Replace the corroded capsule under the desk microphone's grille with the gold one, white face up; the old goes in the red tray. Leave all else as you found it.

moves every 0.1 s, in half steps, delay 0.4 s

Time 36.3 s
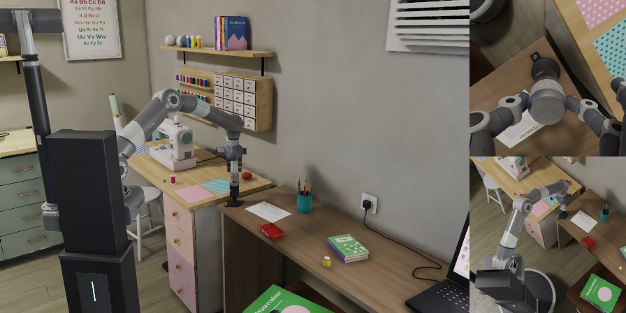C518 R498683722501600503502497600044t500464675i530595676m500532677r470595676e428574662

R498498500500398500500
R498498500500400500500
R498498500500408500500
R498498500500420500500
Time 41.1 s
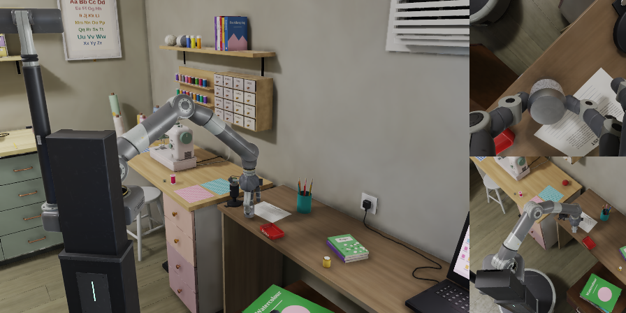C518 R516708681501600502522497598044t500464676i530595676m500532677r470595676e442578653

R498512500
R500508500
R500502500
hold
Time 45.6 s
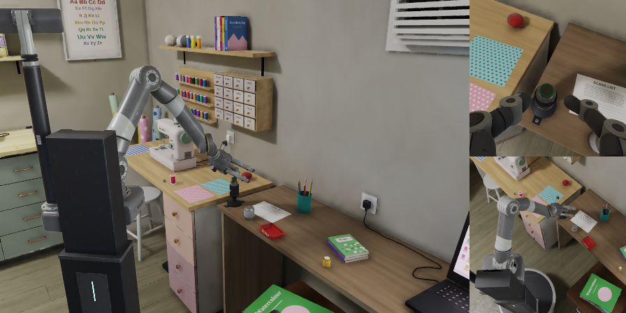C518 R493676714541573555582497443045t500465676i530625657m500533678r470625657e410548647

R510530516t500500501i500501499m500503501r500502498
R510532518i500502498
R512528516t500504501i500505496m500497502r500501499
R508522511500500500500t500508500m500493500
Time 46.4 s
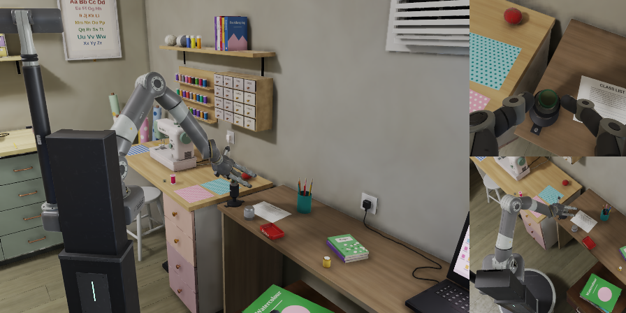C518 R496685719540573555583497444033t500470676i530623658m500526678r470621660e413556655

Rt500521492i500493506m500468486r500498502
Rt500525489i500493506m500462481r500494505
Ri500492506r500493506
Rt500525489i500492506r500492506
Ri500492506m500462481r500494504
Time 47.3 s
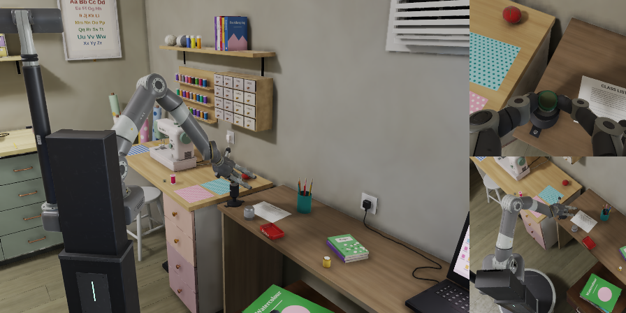C518 R497686720540573555583497444021t500477675i530614666m500521677r470613667e413558657

R500476500i500495502r500499500
R500464500i500498501r500506496
R500460500i500497501
R501462496i500496502
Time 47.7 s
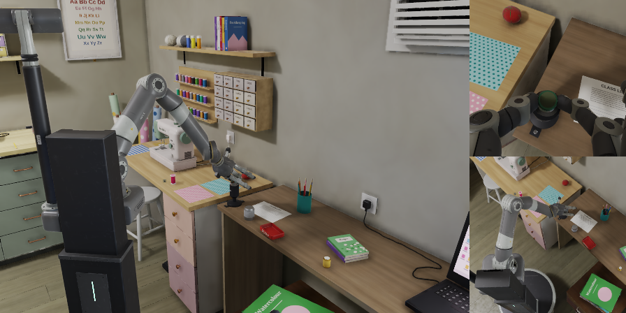C518 R497686720540573555583496444021t500477675i530605672m500521677r470608670e413558657

R504470488
R509476479500504502500
R517484464500510502500
R526498443498516502500
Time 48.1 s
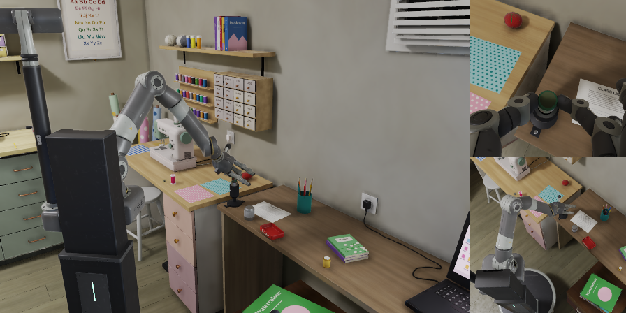C518 R497681720540573555583497444021t500477675i530601674m500521677r470601674e413554653

R535508426498520502500e506494487
R541512415498522502500
R543512411498522502500
R541514413498522502500
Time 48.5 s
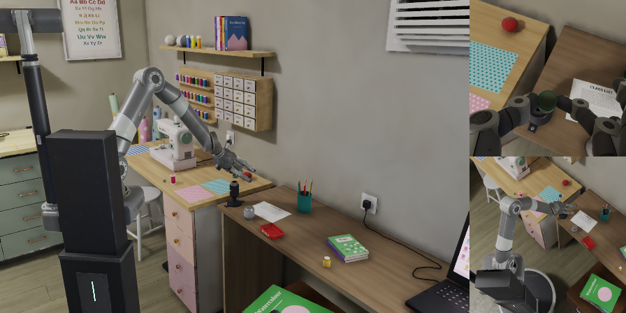C518 R499675715542574553580497441021t500477675i530596676m500521677r470603673e413550647

R541518413498524500500
R543524411498524500500
R543526415500522500500e521520511
R541530415500522500500e524524514
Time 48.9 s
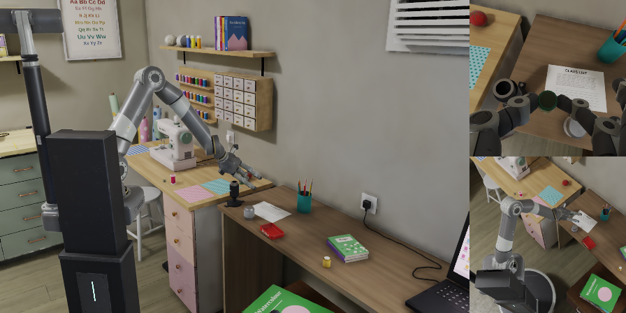C518 R508677697549575545570497429021t500477675i530596676m500521677r470603673e414549645

R541534415500524498500e525530520
R538538419500522498500
R540540419498522498500
R540540419500522498500
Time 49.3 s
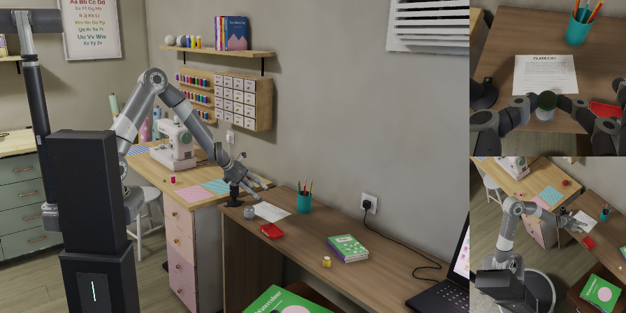C518 R517682678555576536557497418021t500477675i530596676m500521677r470603673e418552647

R537538425501520496500
R532534432501518496500
R524528447500514498500e527532508
R515518464500510498500e520520503
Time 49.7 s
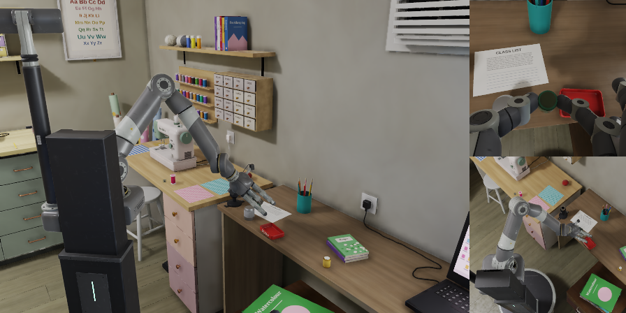C518 R526690659561575526542497409021t500477675i530596676m500521677r470603673e425559651

R509510481500506498500
R503504492
hold
hold
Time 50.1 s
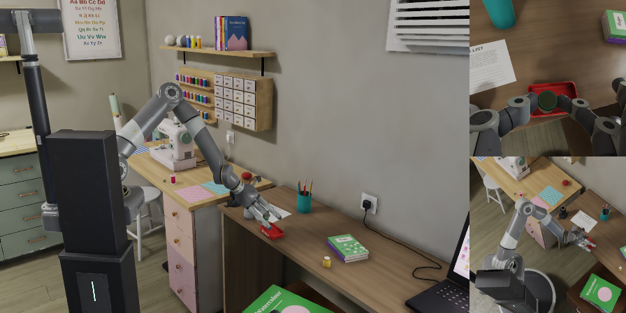C518 R532697645565574519531497405021t500477675i530596676m500521677r470603673e432568654

hold
R504506503
R509514505
R515528508
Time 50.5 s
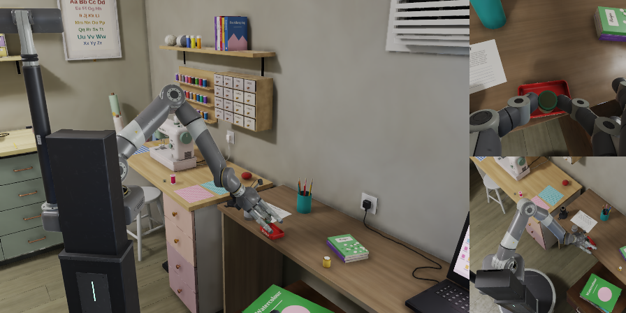C518 R534699641566573516527497404021t500477675i530596676m500521677r470603673e433570654

R519540509
R517542507
R512538504
R504530503
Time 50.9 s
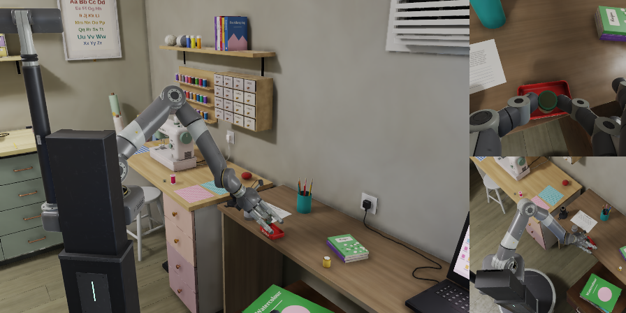C518 R535701642566573516527497404021t500477675i530596676m500521677r470603673e434572655

R500522502
R500516502
R500512500
hold
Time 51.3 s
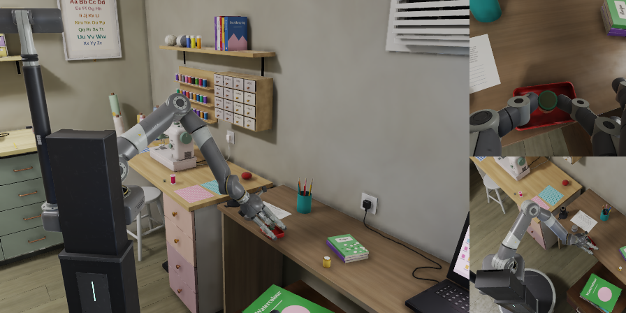C518 R539709643566573516527497404021t500477675i530596676m500521677r470603673e438581658

R498502500
hold
hold
Rt500513496i500499500m500479492r500503498
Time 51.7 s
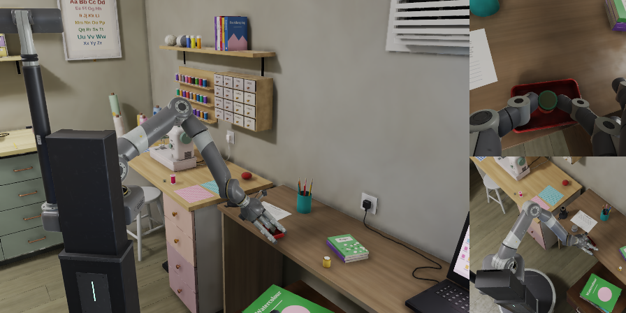C518 R539713643566573516527497404021t500477675i530596676m500521677r470603673e439585660

R500500500t500499500i500499500m500499500r500501500
Rt500498500i500501500m500501500
Rt500498500i500501500m500502500
Rt500497500m500503500r500501500
Rt500493500i500508496m500508500r500506496
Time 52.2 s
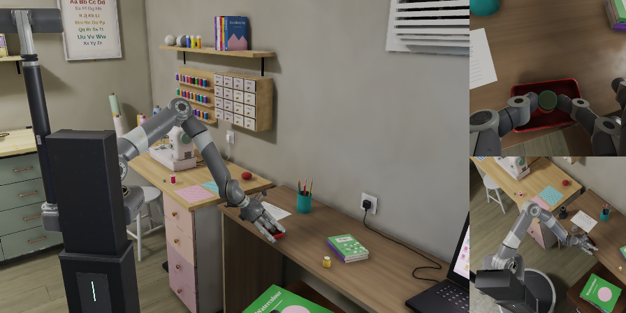C518 R539713643566573516527497404021t500476675i530596676m500521677r470603674e439585660

Rt500492500i500516491m500508500r500512492
R500496500t500495500i500520487r500515489
R500488500i500517488
R500476498i500511491r500506495e496472485
R501458496i500508493r500505495
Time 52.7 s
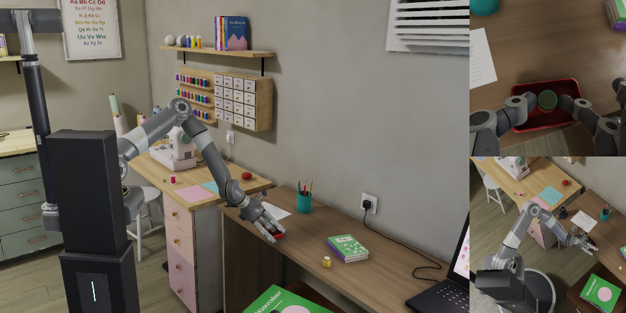C518 R539713643566573516527497404031t500472675i530598675m500526678r470605672e439585660

R508448487t500498500m500502500r500505496
R524458463r500504496
R539478439
R552494423i500501499r500505496e553498445
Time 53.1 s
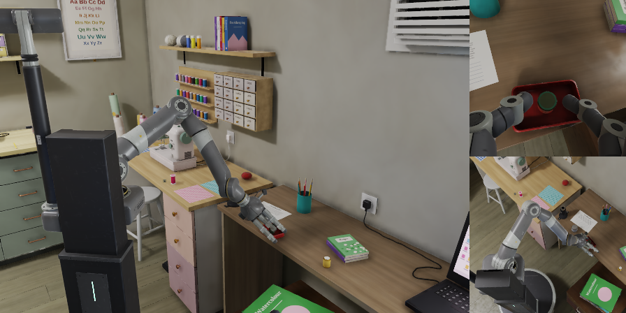C518 R539711643566573516527497404041t500467675i530620662m500532678r470618663e439582659

R555498415r500508493e557506440
R555500411500502498500r500509492e555510439
R555502413r500505496
R555502413r500504496
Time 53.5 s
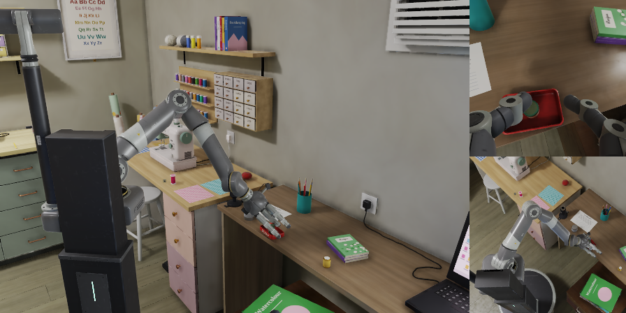C518 R543703636566573516527497404045t500465675i530624657m500533678r470617664e441575651

R555502411r500502498
R555502411
R553504413500502498500
R555502415
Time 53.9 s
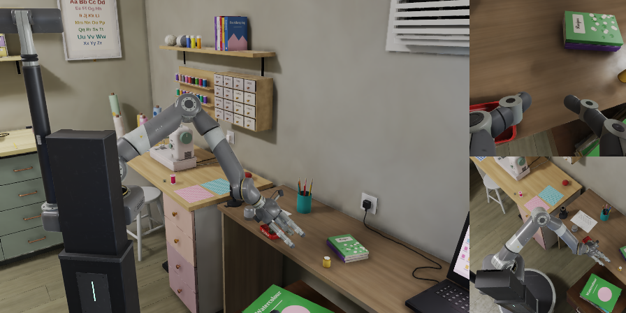C518 R555703617567573516526497404045t500465675i530625657m500533678r470623659e453577637

R553502415
R547502424
R538502437
R526500459500502498500
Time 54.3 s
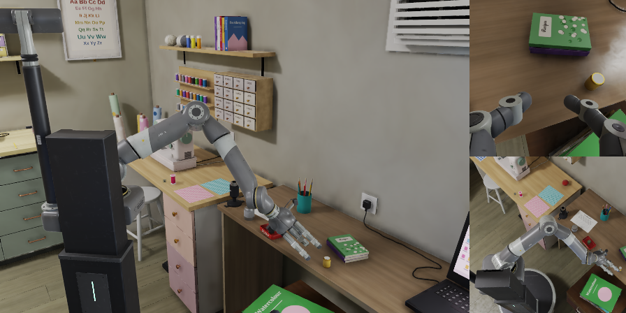C518 R567703597567572515526497403045t500465675i530625657m500533678r470625657e463582623

R516500474
hold
hold
hold
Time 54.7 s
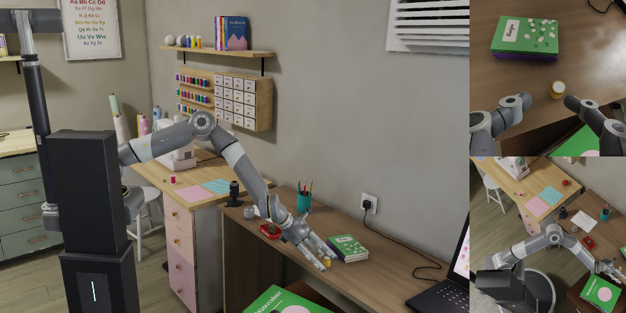C518 R577704582567572515526497403045t500465675i530625657m500533678r470625657e469589611

hold
R504506501m500499500
R510514501t500503500i500498502m500494499r500498502
R516522504t500501500i500501500m500498500r500500499
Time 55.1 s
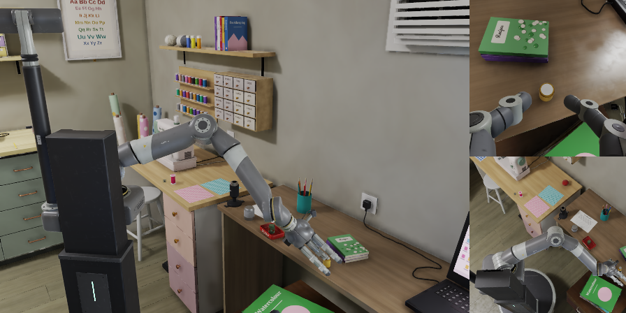C518 R580704577568572515525497403045t500465675i530625657m500533678r470625657e470591609

R520526505t500504499i500498502m500493498r500498501
R520530505t500500501i500500499m500501500r500501499
R520528505t500503501m500497501
R516522504t500511500i500503497m500490501
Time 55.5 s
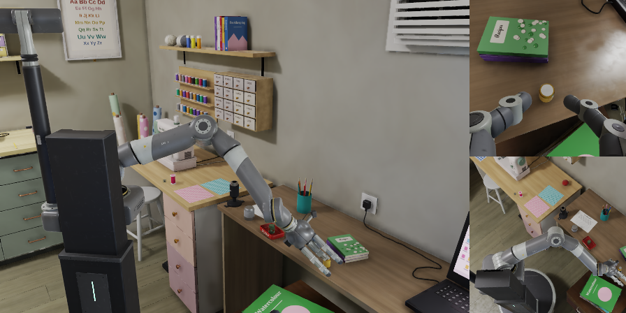C518 R581706577568572515525497403043t500465675i530624657m500532678r470624657e471592609

R510516503t500512500
R504508501t500503499m500496499
Rt500509497i500502498m500486495r500496504
Rt500517493i500498501m500473488r500493506
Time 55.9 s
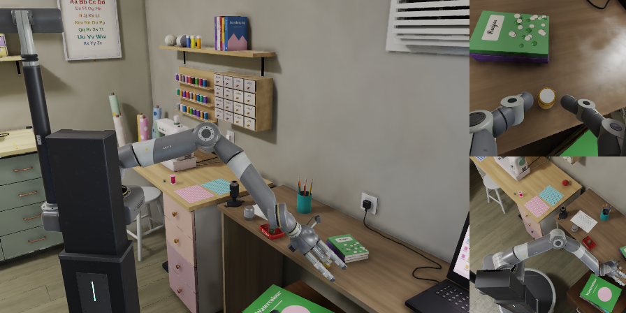C518 R585712578568572515525497403039t500467676i530620661m500529678r470624657e473599608

Rt500523490i500495504m500466483r500493506
R500500500t500522491i500494504m500467484r500492506
Rt500523491i500496503m500467484r500492506
Ri500498502r500492506
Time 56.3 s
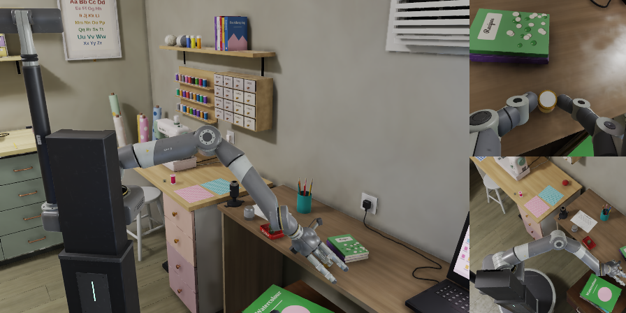C518 R587714578568572515525497403024t500475676i530620661m500522678r470624657e474602607

Rr500492505
Rt500522491i500499500r500492505
Ri500498501r500493504
R500498500i500496502r500492504
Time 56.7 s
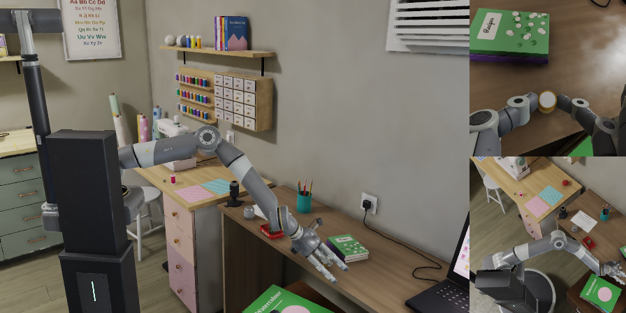C518 R587714578568572515525497403021t500476675i530610669m500520677r470616664e474602607

R500488500i500494503
R500474500r500494503
R500454500i500494503r500494503
R498440502i500494503
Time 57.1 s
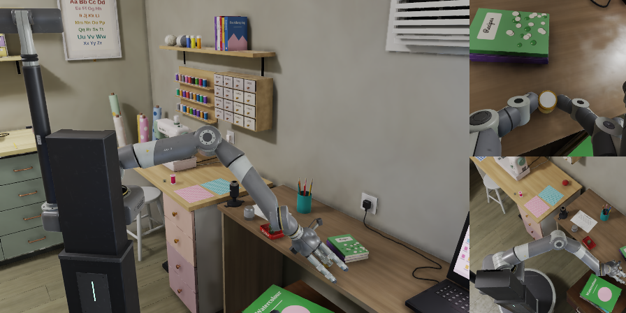C518 R587714578568572515525497403021t500476675i530607670m500521677r470605671e474602607

R493436507
R487438518
R472450542500496502500i500497501
R452462564500490502500
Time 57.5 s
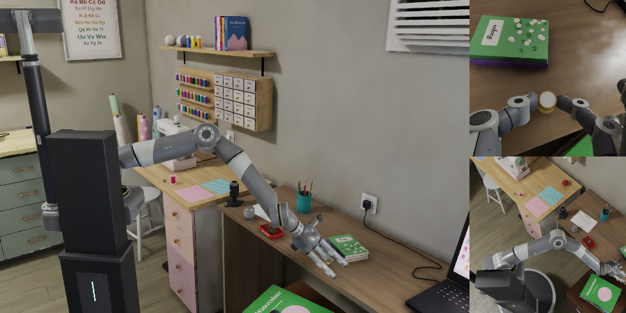C518 R587709578568572515525497403021t500476675i530601673m500521677r470597675e473598608

R442470578500488502500
R438472582500490502500
R437474584500490502500
R437474584500490502500
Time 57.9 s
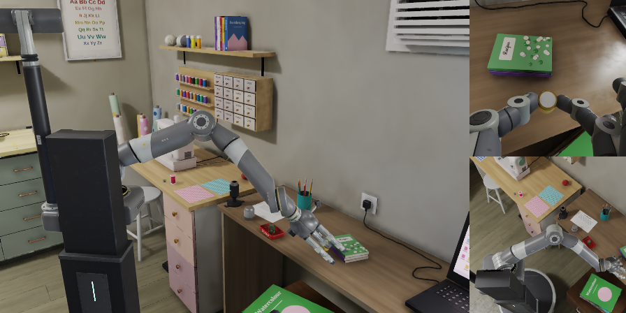C518 R583696583568572516526497403021t500476675i530596676m500521677r470595676e468586612

R437474584500488502500
R437476584500488502500e450452525
R437476586500490502500e450454523
R437478586500490502500
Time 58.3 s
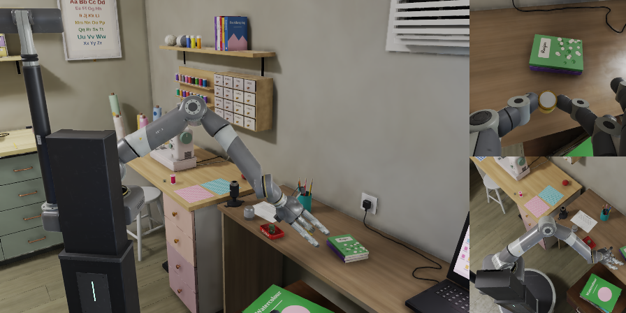C518 R570689601566573520533496406021t500476675i530595676m500521677r470595677e459574621

R437478586500488500500
R435482585502488500500
R435482585502490502500
R437484586500490502500
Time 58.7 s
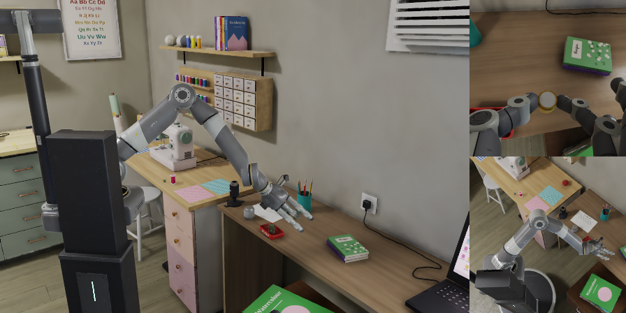C518 R557684619564573525540496409021t500476675i530595676m500521677r470595677e448563628

R437488586500490500500
R437490584500488500500
R437490584500488500500
R437492586502490500500e456482514
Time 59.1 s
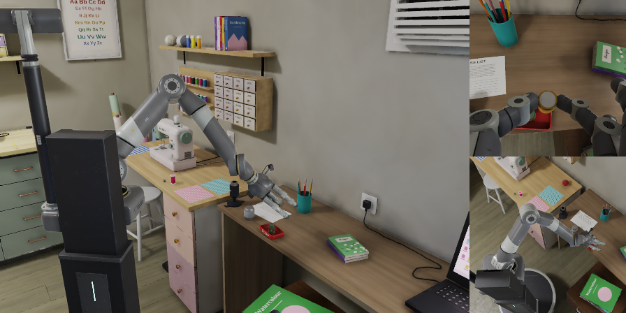C518 R543679638561573530547497412021t500476675i530595676m500521677r470595677e436555634

R435494585502490500500
R435496585500490500500
R435500585500488500500
R437500586500488500500
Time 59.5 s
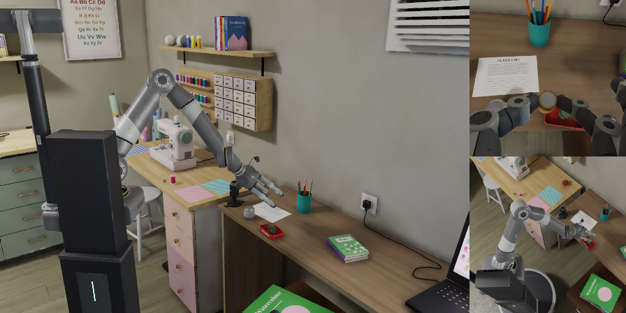C518 R529677658559573535554496416021t500476675i530595676m500521677r470595677e425551640

R437500584500490500500
R435502585502490500500
R435502585502490500500
R437502584500490500500e461504521
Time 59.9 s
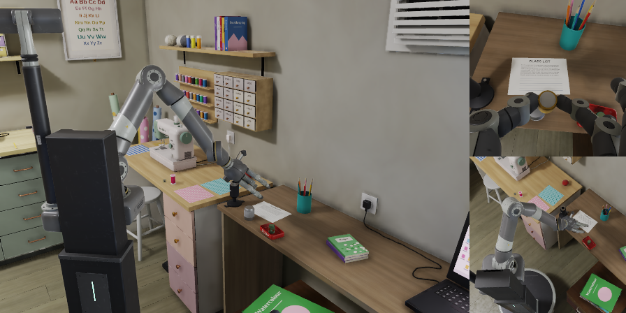C518 R515676677556573540561497421021t500476675i530595676m500521677r470595677e415549645

R442500576500490498500e465504517
R452500566502490498500e469506518
R465500545e478506513
R480500527500496500500
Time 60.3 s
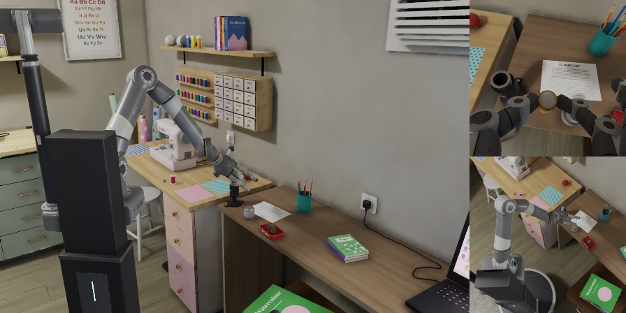C518 R501676696553573544567497425021t500476675i530595676m500521677r470595677e404549651

R492500511
R497500504
hold
hold
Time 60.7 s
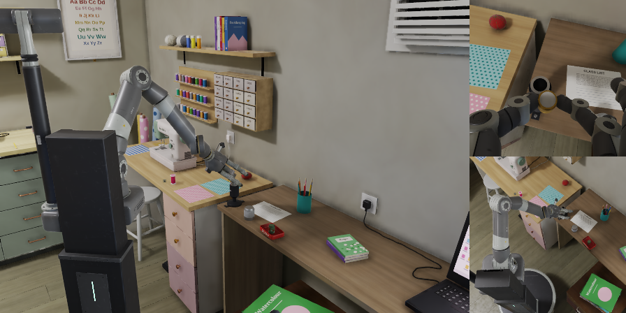C518 R491677710551572548571497430021t500476675i530595676m500521677r470595677e398550654

R507502507
R516506516
R524510528
R530512533
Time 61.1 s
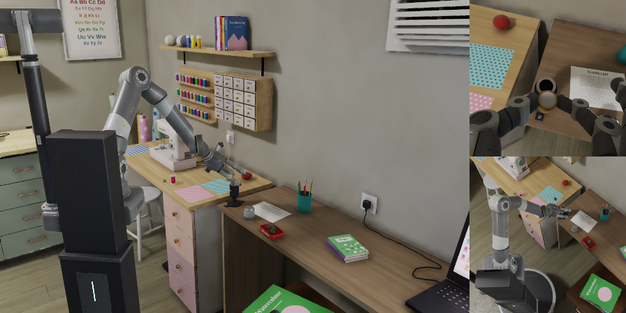C518 R489677712550572548572497430021t500476675i530595676m500521677r470595677e397550655

R525512526
R516512514
R507512509
R501514504
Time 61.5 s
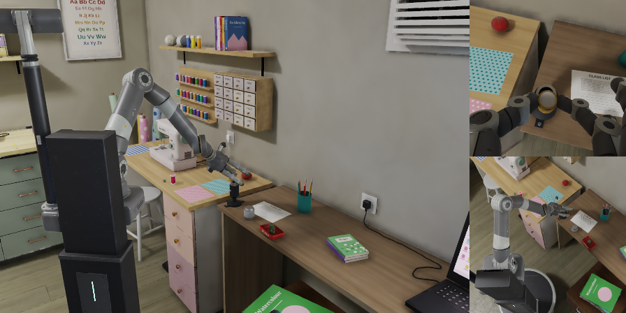C518 R493678717550572548572497430021t500476675i530595676m500521677r470595677e400552656

R500512502
R500512498
hold
hold
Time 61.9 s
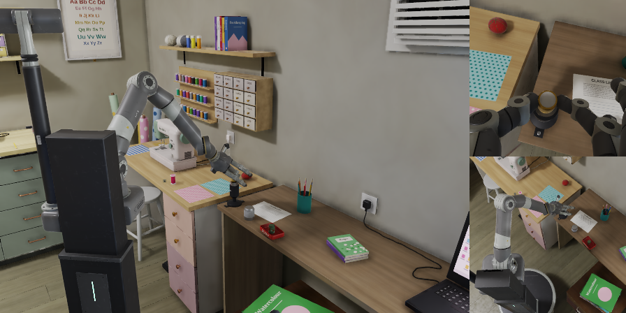C518 R496681720550572548572497430021t500476675i530595676m500521677r470595677e403556659

hold
R500506500
R500510500
R500514500
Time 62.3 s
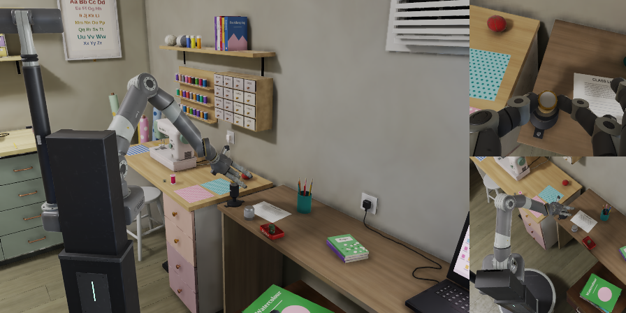C518 R497683720550572548572497431021t500476675i530595676m500521677r470595677e403558661

R498516500
R498518500
R500518500
R500518500
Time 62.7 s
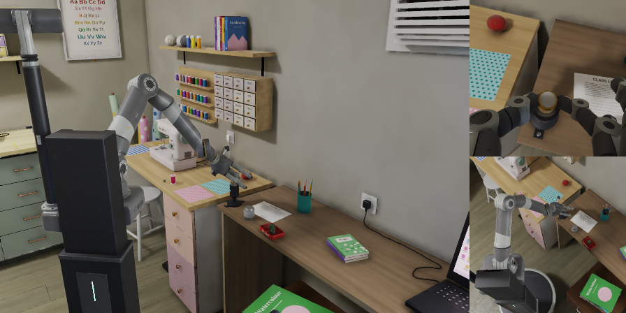C518 R497684720550572548572497430021t500476675i530595676m500521677r470595677e403559662

R498518500
hold
R498518500
hold
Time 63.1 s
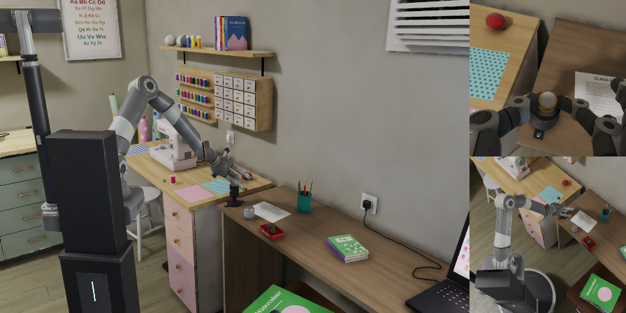C518 R497686720550572549572497430021t500476675i530595676m500521677r470595677e403561664

hold
R498510500
R500502500t500517494m500474489
R500502500t500506498m500491497
R498500500t500499500m500501500
Rt500498500m500502500
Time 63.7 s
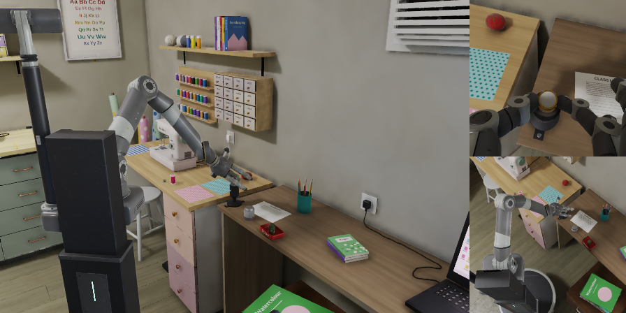C518 R497686720551571549572497430021t500477675i530595676m500521677r470595677e402562665

Rt500497500m500502500
Rt500496500m500503500
Rt500490500i500515492m500510500r500515492
Rt500492500i500517491r500522487
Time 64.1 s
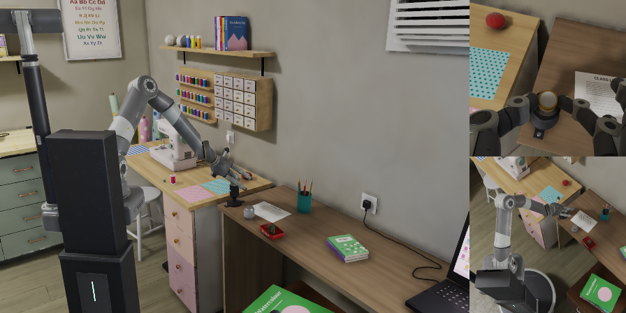C518 R496686720550572548572497430024t500475675i530595676m500523678r470595677e402561664

R502498500t500494500i500517490m500506500r500522486
R502488500t500497501i500516489r500515489e506490489
R500476498i500513490r500510492e505480479
R503460492i500509492e505468468
R506454487498498500500t500494500i500505496m500506500e512462457
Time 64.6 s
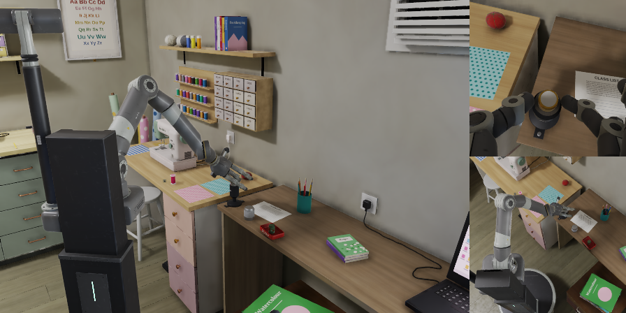C518 R496686720550572548572497430041t500467675i530606671m500531678r470607670e403561664

R508472485492486499500t500488500m500513500r500502498
R511492483484472498500
R511500483482468497500
R511498483482468497500
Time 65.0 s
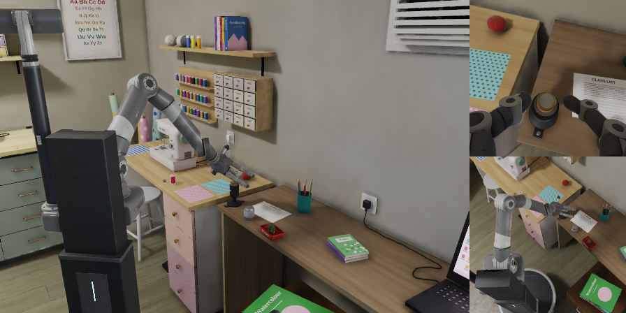C518 R497683720550572548572497430045t500465676i530621660m500533678r470622659e403557660

R509500481484468498500
R513500482488470498500
R511504479488472498500
R511506479488470498500e512506500
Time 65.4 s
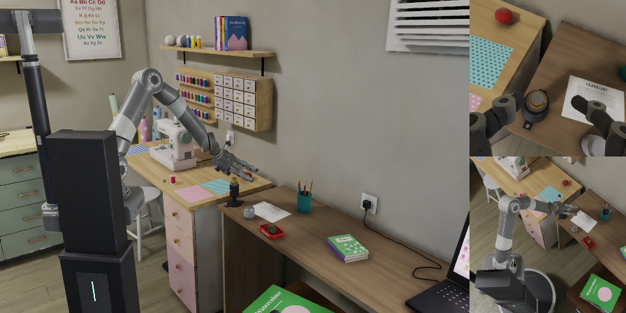C518 R499678716544576549582489444067t500454676i530625657m500545678r470624657e412551649

R509506479488468498500e500510516
R517510470484454496500
R526514457479434493500
R532520446475424492500
